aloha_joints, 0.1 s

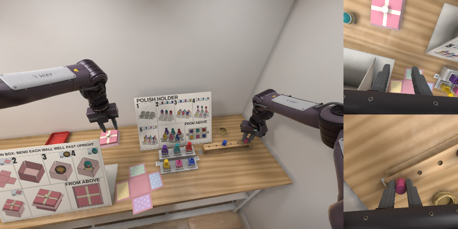R joints 89 47 -123 50 -62 21 -59, 555 -490 69, 0 0 -100, 38 92 0, 19. L joints 110 22 -127 67 -69 28 144, 610 205 214, 0 0 -100, 17 -99 0, 40. Torso joints 781. Base. Camera 140 -14 698, 73 -10 -68, -14 -99 0
[1.925, 0.378, -2.223, 1.170, -1.210, 0.495, 2.519, 0.36, 1.558, 0.826, -2.154, 0.873, -1.082, 0.361, -1.036, 0.18, 0.781, 0.000, 0.000, 0.000]

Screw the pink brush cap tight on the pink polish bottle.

[1.925, 0.379, -2.223, 1.171, -1.210, 0.495, 2.519, 0.36, 1.572, 0.833, -2.154, 0.885, -1.093, 0.358, -1.037, 0.00, 0.781, 0.000, 0.000, 0.000]
